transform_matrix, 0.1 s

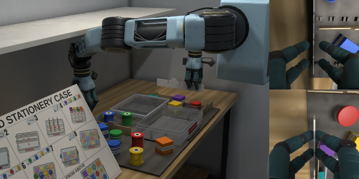R 387 -319 102, 1 0 -100, -11 99 0, 0, tips 19 -6 130, 19 7 130, -19 7 130, -19 -6 130. L 600 167 97, 0 0 -100, -99 -11 0, 15, tips 19 16 131, 19 -16 131, -19 -16 131, -19 16 131. Base. Camera -291 1129 580, 54 -79 -30, -83 -56 -1
right matrix: -0.994 -0.106 0.006 0.387 -0.106 0.994 -0.001 -0.319 -0.006 -0.002 -1.000 0.102; gripper: 0.000; thumb: 0.019 -0.006 0.130; index: 0.019 0.007 0.130; middle: -0.019 0.007 0.130; ring: -0.019 -0.006 0.130
left matrix: 0.106 -0.994 -0.003 0.600 -0.994 -0.106 -0.001 0.167 0.001 0.003 -1.000 0.097; gripper: 0.015; thumb: 0.019 0.016 0.131; index: 0.019 -0.016 0.131; middle: -0.019 -0.016 0.131; ring: -0.019 0.016 0.131
base: 0.000 0.000 0.000

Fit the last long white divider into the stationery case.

right matrix: -0.956 -0.294 0.006 0.380 -0.294 0.956 0.001 -0.294 -0.006 -0.001 -1.000 0.116; thumb: 0.019 0.005 0.124; index: 0.019 -0.011 0.120; middle: -0.019 -0.010 0.121; ring: -0.019 0.010 0.121
left matrix: 0.106 -0.994 -0.003 0.601 -0.994 -0.106 -0.002 0.167 0.002 0.003 -1.000 0.097; gripper: 0.016; index: 0.019 -0.016 0.130; middle: -0.019 -0.017 0.131
